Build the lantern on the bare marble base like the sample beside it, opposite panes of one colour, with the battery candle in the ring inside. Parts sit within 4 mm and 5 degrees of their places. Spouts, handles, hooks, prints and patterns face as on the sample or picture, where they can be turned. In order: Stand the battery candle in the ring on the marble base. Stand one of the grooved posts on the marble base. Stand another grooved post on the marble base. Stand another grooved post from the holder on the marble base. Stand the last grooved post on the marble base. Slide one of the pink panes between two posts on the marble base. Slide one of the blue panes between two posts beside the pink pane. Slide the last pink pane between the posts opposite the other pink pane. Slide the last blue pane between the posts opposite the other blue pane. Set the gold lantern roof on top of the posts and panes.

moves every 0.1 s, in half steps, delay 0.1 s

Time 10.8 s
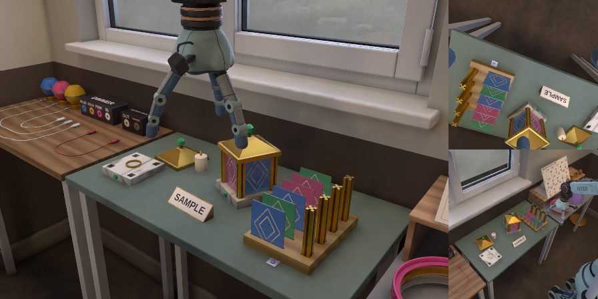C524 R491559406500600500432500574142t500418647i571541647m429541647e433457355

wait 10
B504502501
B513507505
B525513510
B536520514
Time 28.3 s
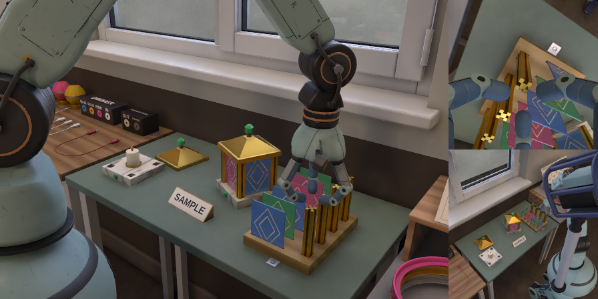C524 R539600419500600500423500564029t500477632i520511632m480511633e481473407

R500502500
hold
hold
R498510500
R498524500500502500500
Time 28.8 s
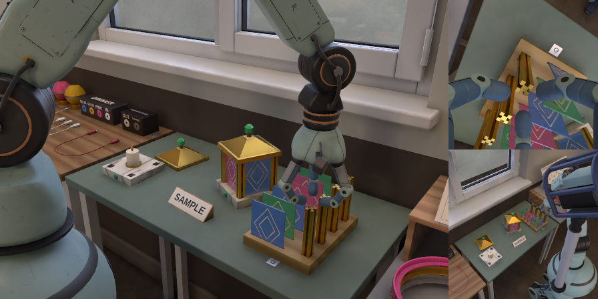C524 R539601419500600500423500564029t500477632i520511632m480511633e482474408

R498544500
R498560500
R500570500
R500574500
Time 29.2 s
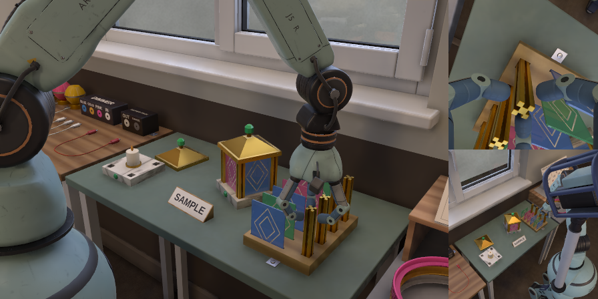C524 R539611419500600500424500565029t500477632i520511632m480511633e487478409

R500568500
R500554500
R500538500
R500522502
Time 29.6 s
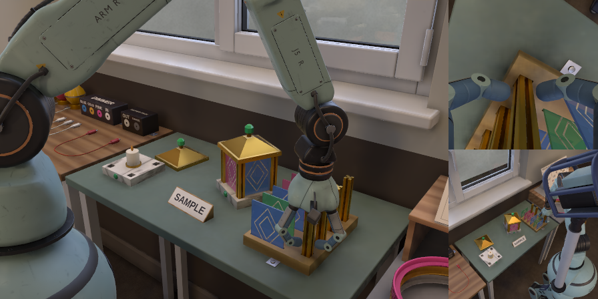C524 R539624418500600500424500565029t500477632i520511632m480511633e494487411

R500510502
hold
hold
Rt500506500i496498500m505497500
hold
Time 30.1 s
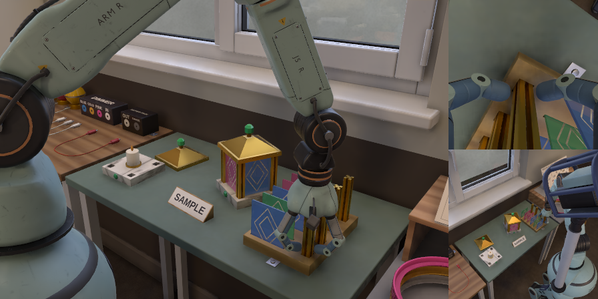C524 R539626419500600500424500565029t500477632i520511632m480511633e496489412

Ri496498500m505497500
Rt500504500i496498500m504498500
Rt500499499i499499499m502499498
Rt500502497i494497496m506496495
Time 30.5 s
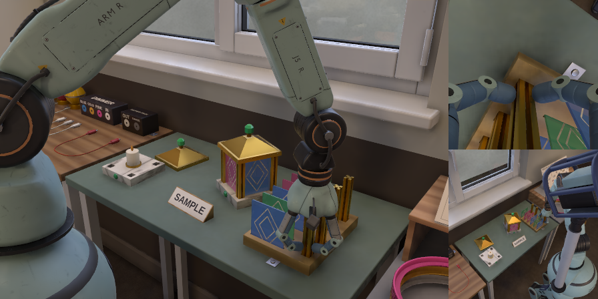C524 R539626419500600500424500565018t500484633i516509633m485508633e496489412

Rt500504496i492496494m509495493
Rt500505497i491495494m509495494
Ri491495494m510495493
Rt500505498
Ri490496494
R500498498
R500488498m511495493
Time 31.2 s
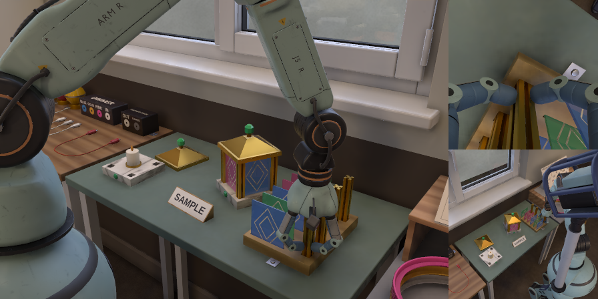C524 R539626419500600500424500565016t500485631i515508632m486507632e496489412

R500472500t500504497
R500446500
R500426500
R498418500i491496494m510496493
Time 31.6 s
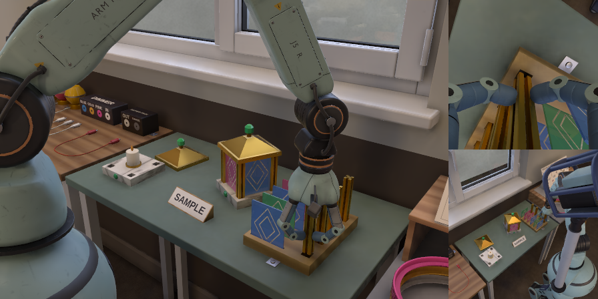C524 R539618419500600500424500565016t500485631i515508632m486507632e492485411

R496416504
R482424520
R465436538
R449450557
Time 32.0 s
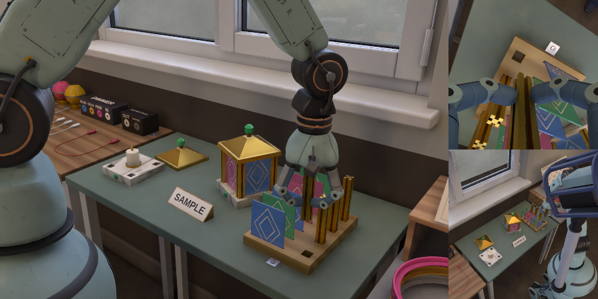C524 R536601421500600500424500565016t500485631i515508632m486507632e482474409

R435462569
R429472577t500503498i491497494
R429480579
R427486581
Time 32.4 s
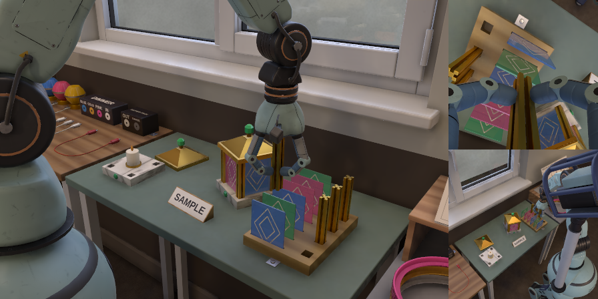C524 R522594436500600500424501565016t500485631i515508632m486507632e470467412

R427490581
R427496579
R427498581
R427500579
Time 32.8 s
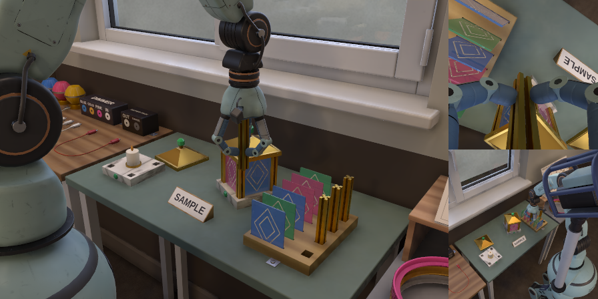C524 R506592454501600500424501565016t500485631i515508632m486507632e462465417

R427502579
R427504579
R427506581
R429508579500498500500
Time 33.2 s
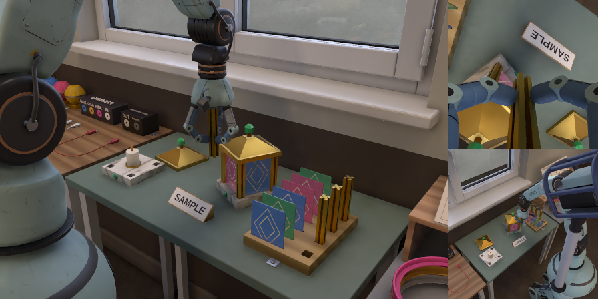C524 R489592473500600500424501565016t500485631i515508632m486507632e455466426

R427510579
R427512579
R427512579502500502500
R427516579
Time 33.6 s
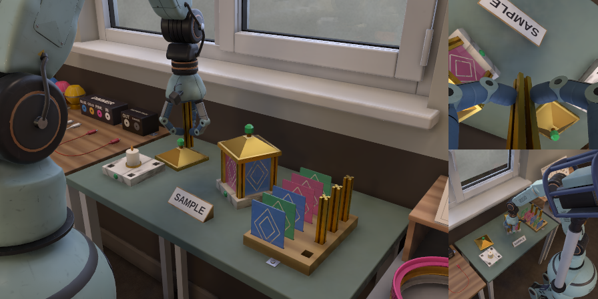C524 R475595488501600499423501564016t500485631i515508632m486507632e452469433

R427518579
R429520577
R429522577
R429526577
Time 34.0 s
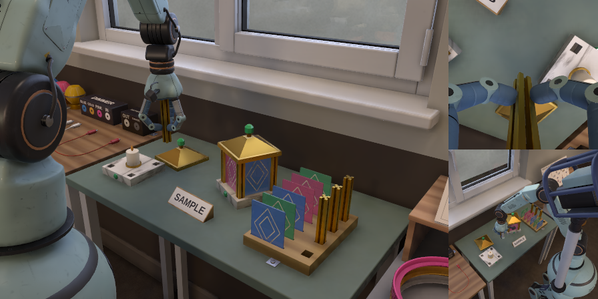C524 R460599506500600499423501564016t500485631i515508632m486507632e447475444

R429528575m510497493
R431532575
R433538573502498500500
R437546567
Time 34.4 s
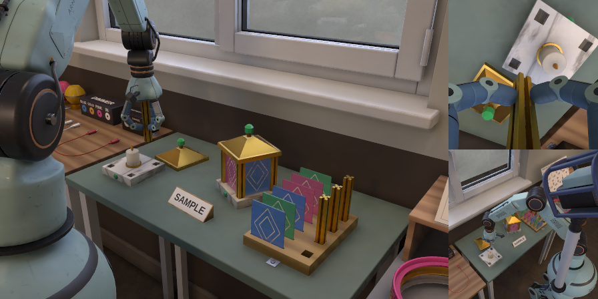C524 R444605523500600499423501564016t500485631i515508632m486507632e440485456

R443552559i490498494
R459554545
R476550530
R488536514
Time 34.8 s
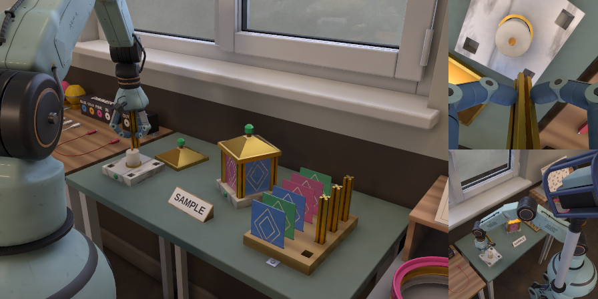C524 R434616534500600499423501563016t500485631i515508632m486507632e434498466

R496522504
Rm511497493
R502502500
hold
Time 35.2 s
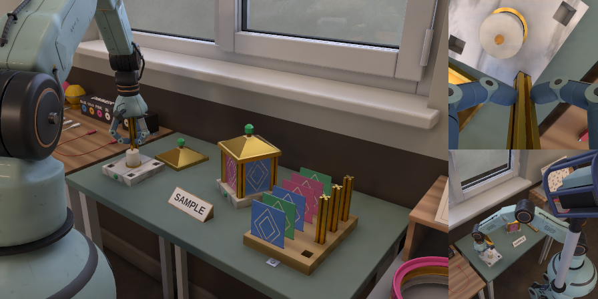C524 R433620535500600500423500563016t500485631i515508632m486507632e433503469

hold
R500504500500502502500
R500508502500504502500
R502510504502504502500
R502510502
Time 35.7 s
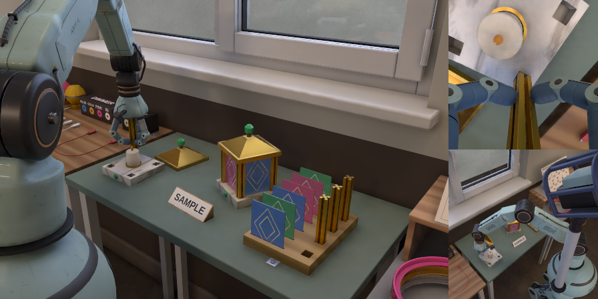C524 R433621535499600500424499565016t500485631i515508632m486507632e434503469

R500510500
R500510500
R500510500
R500512500
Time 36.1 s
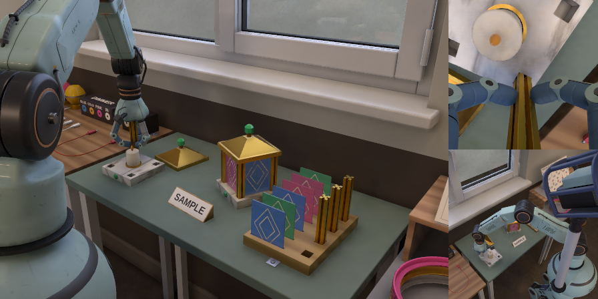C524 R433623536499600501424498565016t500485631i515508632m486507632e434504469

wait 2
Rm511496493
Rt500504498m511496492
R500506500
R500510500
